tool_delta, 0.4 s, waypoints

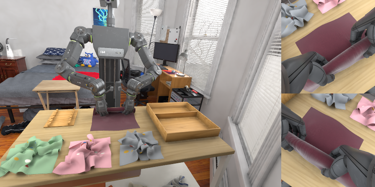R -187 467 819, 7 73 67, 19 65 -73, 15, tips 13 23 105, 18 52 105, 3 51 105, -10 59 102, -24 49 92. L -78 467 848, -39 74 55, -19 -65 73, 15, tips 13 -25 104, 18 -52 104, 4 -54 105, -11 -51 103, -24 -54 92. Base. Camera 499, 3 37 93, 100 -8 0

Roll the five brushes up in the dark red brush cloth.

R500499497514500504499t500501500i500499500m500500500r500500500l500500500 L500501497486501496499t500499500i500499501m500500500r500500500l501501500 B500500500
